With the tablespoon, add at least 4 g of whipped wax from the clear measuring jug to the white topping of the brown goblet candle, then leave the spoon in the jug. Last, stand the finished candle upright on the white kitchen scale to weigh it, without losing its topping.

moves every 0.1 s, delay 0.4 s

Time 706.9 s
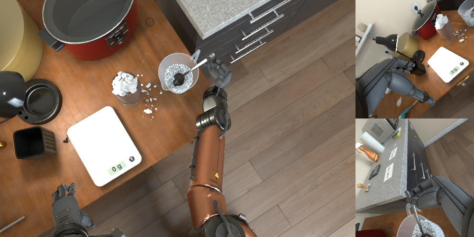C580 R529724330455519587581549531000t512534604i517544605m501541605r490535600e523671213 L451688231500600500552500414081t513510603i518411604m503411605r489410602e479609141

hold
Rm499489494
hold
hold
hold
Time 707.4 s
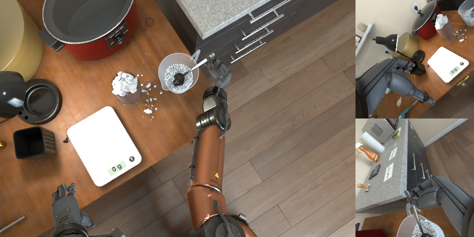C580 R529724330455519587581549531000t512534604i517544605m506542605r490535600e523671213 L451688231500600500552500414081t513510603i518411604m503411605r489410602e479609141

hold
hold
hold
hold
hold
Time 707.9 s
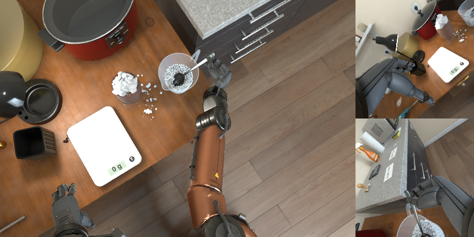C580 R529724330455519587581549531000t513534604i517544605m505542605r490535600e523671213 L451688231500600500552500414081t513510603i518411604m503411605r489410602e479609141

hold
hold
hold
hold
hold
